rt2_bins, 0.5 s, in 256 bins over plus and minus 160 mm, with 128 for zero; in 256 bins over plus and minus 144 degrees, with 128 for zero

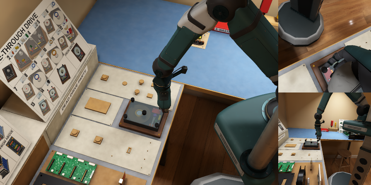R 388 265 87, 58 -16 -80, -77 20 -60, 50, tips 15 4 124, 16 93 125, 7 44 74. Base. Camera -339 606 1145, 59 -19 -79, -31 -95 0

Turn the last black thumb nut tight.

0 114 117 128 128 128 74 132 128 128 128 128 126 128 128 128 128 128 128 128
